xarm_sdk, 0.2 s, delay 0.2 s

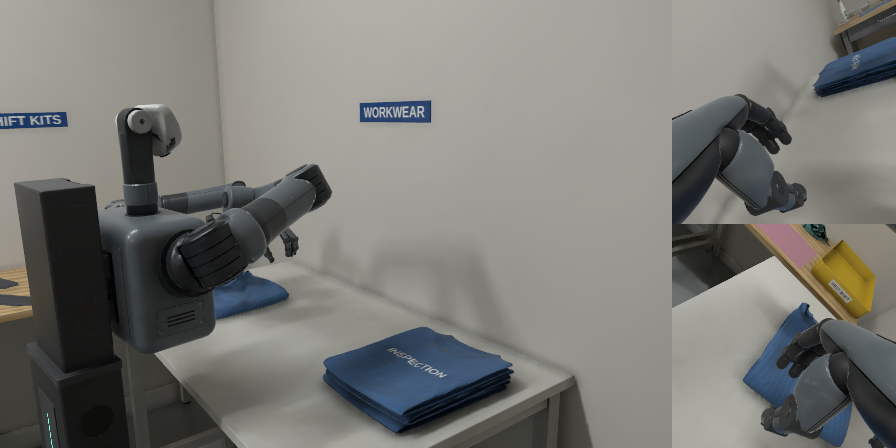R 376 273 968, 1 -12 -99, 1 99 -12, 47, tips 17 15 123, 26 78 124, 6 79 125, -15 79 121. L 571 265 970, 0 -39 -92, -44 83 -36, 47, tips 17 -15 123, 26 -79 124, 6 -79 125, -15 -79 121. Base. Camera -389 -1082 1405, 65 73 -20, 75 -67 -3
right.set_servo_cartesian([375.6, 273.5, 967.5, -173.2, 0.6, 179.5])
right.set_gripper_position(419)
right.move_thumb(17.0, 14.6, 123.5)
right.move_index(26.4, 78.3, 124.4)
right.move_middle(5.6, 78.5, 124.7)
right.move_ring(-15.4, 78.6, 120.8)
left.set_servo_cartesian([570.8, 264.9, 969.8, -158.9, -9.8, -155.9])
left.set_gripper_position(419)
left.move_thumb(16.8, -14.8, 123.3)
left.move_index(26.5, -78.8, 124.3)
left.move_middle(5.6, -78.5, 124.7)
left.move_ring(-15.4, -78.7, 121.3)
base.move(0.0, 0.0, 0.0)

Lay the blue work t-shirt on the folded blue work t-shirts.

right.set_servo_cartesian([379.6, 284.8, 950.5, -174.6, 1.0, 178.2])
right.set_gripper_position(461)
right.move_thumb(17.0, 12.6, 123.5)
right.move_index(26.4, 81.3, 124.4)
right.move_middle(5.6, 81.4, 124.7)
right.move_ring(-15.4, 81.5, 120.8)
left.set_servo_cartesian([577.0, 276.9, 952.9, -162.8, -7.1, -161.9])
left.set_gripper_position(457)
left.move_thumb(16.8, -12.9, 123.3)
left.move_index(26.5, -80.8, 124.3)
left.move_middle(5.6, -81.4, 124.7)
left.move_ring(-15.4, -81.5, 121.3)
